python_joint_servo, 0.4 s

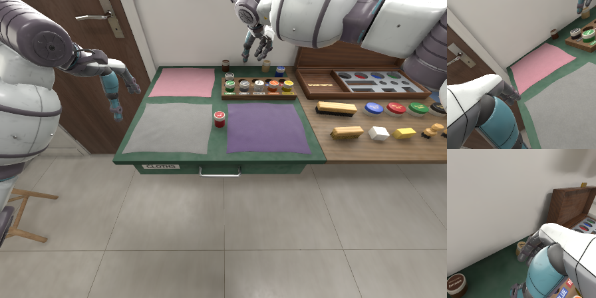R joints 131 25 -95 74 -125 81 -65, 1008 -110 907, 28 21 -94, 57 -82 -1, 48, tips 22 24 153, 30 92 155, 6 93 155. L joints 71 47 -13 123 46 -102 32, 698 321 895, 0 0 -100, -100 0 0, 119, tips 21 13 152, 30 -130 154, 6 -130 154. Torso joints 279. Base. Camera 253 1 1221, 62 1 -79, 2 -100 0
right.servo_j([2.288, 0.435, -1.663, 1.293, -2.186, 1.422, -1.138])
right.gripper.move(0.048)
right.move_thumb(0.022, 0.024, 0.153)
right.move_index(0.030, 0.092, 0.155)
right.move_middle(0.006, 0.093, 0.155)
left.servo_j([1.240, 0.814, -0.220, 2.151, 0.798, -1.788, 0.564])
left.gripper.move(0.119)
left.move_thumb(0.021, 0.013, 0.152)
left.move_index(0.030, -0.130, 0.154)
left.move_middle(0.006, -0.130, 0.154)
torso.move(0.279)
base.move(0.000, 0.000, 0.000)

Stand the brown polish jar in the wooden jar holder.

right.servo_j([2.269, 0.156, -1.661, 0.902, -2.187, 1.445, -1.118])
right.move_thumb(0.022, 0.023, 0.153)
right.move_index(0.030, 0.091, 0.155)
right.move_middle(0.006, 0.092, 0.155)
left.servo_j([1.238, 0.814, -0.216, 2.151, 0.801, -1.786, 0.564])
